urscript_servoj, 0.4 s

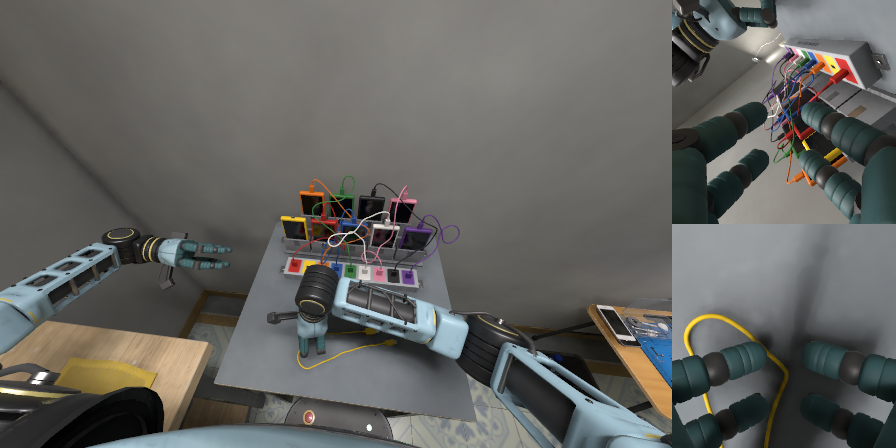R joints 40 5 -78 100 45 -92 66, 294 103 29, -5 16 -99, 95 32 0, 18, tips 19 -17 109, 19 17 109, -19 17 109, -19 -17 109. L joints 3 71 -22 77 153 -85 -148, 404 333 148, 11 -97 -20, 58 23 -78, 21, tips 19 19 131, 19 -18 131, -19 -18 131, -19 19 131. Torso joints 744. Base. Camera 131 13 623, 66 8 -75, 13 -99 0
servoj([0.7063, 0.0907, -1.3601, 1.7446, 0.7913, -1.6121, 1.1467]) # right
rq_move(215) # right
set_thumb([0.019, -0.017, 0.109]) # right
set_index([0.019, 0.017, 0.109]) # right
set_middle([-0.019, 0.017, 0.109]) # right
set_ring([-0.019, -0.017, 0.109]) # right
servoj([0.0506, 1.2357, -0.3802, 1.3491, 2.6790, -1.4772, -2.5865]) # left
rq_move(207) # left
set_thumb([0.019, 0.019, 0.131]) # left
set_index([0.019, -0.018, 0.131]) # left
set_middle([-0.019, -0.018, 0.131]) # left
set_ring([-0.019, 0.019, 0.131]) # left
set_torso([0.744])
set_base([0.000, 0.000, 0.0000])

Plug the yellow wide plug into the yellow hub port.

servoj([0.7466, 0.1442, -1.3085, 1.8575, 0.8451, -1.6097, 1.0409]) # right
rq_move(171) # right
set_thumb([0.019, -0.027, 0.111]) # right
set_index([0.019, 0.027, 0.111]) # right
set_middle([-0.019, 0.027, 0.111]) # right
set_ring([-0.019, -0.027, 0.111]) # right
servoj([0.0502, 1.2364, -0.3801, 1.3505, 2.6791, -1.4760, -2.5860]) # left
